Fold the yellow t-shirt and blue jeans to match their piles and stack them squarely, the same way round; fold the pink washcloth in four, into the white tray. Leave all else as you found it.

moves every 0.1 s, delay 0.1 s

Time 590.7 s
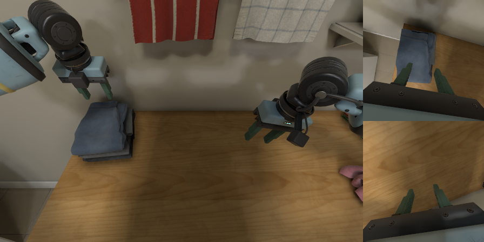C545 R552596325480596517402479502049e625547270 L437580351496597524600503502056e388544282 E500545

R498500499498511501500 L512502499500511502500
R497499500498512501500 L513503499500512502500
R497499500497513501500 L514503499500514502500
R497500499497514501500 L515503499501515502500
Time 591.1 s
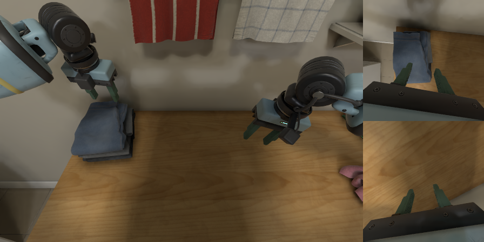C545 R551595325481597517404478518049e624547271 L442581351498597525599506485056e390544283 E500545

R497500499497515501500 L516503499501515503500
R497500499497516501500 L517503499501516503500
R497499499497516501500 L518503499500516503497e506497503
R496499499497517501500 L518504499500517503497
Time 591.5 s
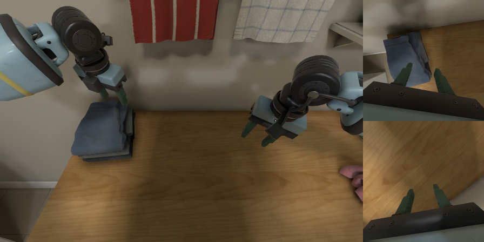C545 R550595324483597517411478540049e623547273 L449582350500597526592510463056e393545285 E500545

R496499499497517502500 L517503499501517503500
R497500499497514501500 L515503499501514502500
R498500499497511501500 L512502500500511501500
R498500500498509501500 L510502500500510501500
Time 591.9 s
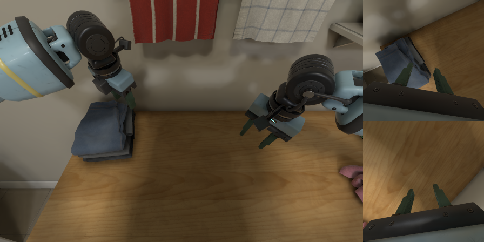C545 R549595324486598516424479562049e621547274 L456583350502596527580514442053e396544287 E500545

R498500500498509501500 L510502499500510502500
R498499499498509501500e498496502 L510503499500509502500
R498499499498509501500 L510502500501509502500
R498500500499510500500 L510502500501510501500
